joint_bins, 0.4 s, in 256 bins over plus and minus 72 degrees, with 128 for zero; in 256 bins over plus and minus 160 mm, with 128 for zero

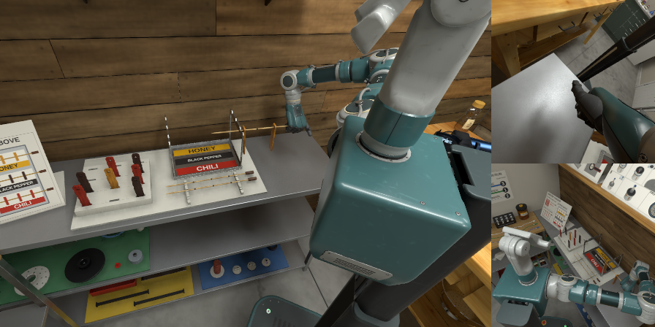R joints 63 102 -87 94 106 -85 -150, 251 -550 139, 19 -17 -97, -72 64 -25, 0, tips 54 100 78, 23 47 56, 5 45 53, -12 42 47, -29 43 48. Torso joints 759. Base. Camera 146 370 760, 23 -71 -67, -93 -37 7

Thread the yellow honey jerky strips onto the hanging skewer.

129 119 132 125 126 124 133 0 128 128 128 128 128 128 128 128 128 128 128 128 128 128 128 128 128 128 128
